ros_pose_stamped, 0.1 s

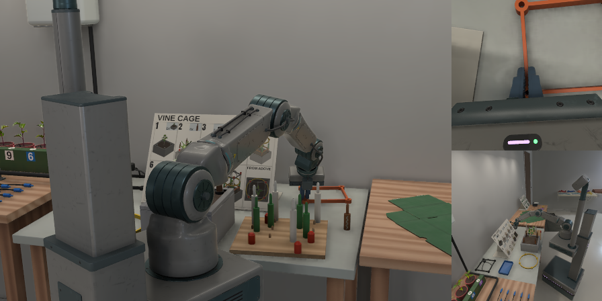R 805 244 756, 36 33 -87, 68 -74 0, 5. Base. Camera -651 -845 1367, 69 69 -24, 70 -71 -3
pose: {position: {x: 0.8051, y: 0.2439, z: 0.7561}, orientation: {x: -0.901, y: -0.352, z: -0.235, w: 0.092}}
gripper: {position: 0.0047}
base: {forward: 0.0000, left: 0.0000, turn_left: 0.000}

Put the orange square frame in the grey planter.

pose: {position: {x: 0.8052, y: 0.2439, z: 0.7600}, orientation: {x: -0.902, y: -0.352, z: -0.234, w: 0.091}}
gripper: {position: 0.0002}
base: {forward: -0.0002, left: 0.0000, turn_left: 0.000}
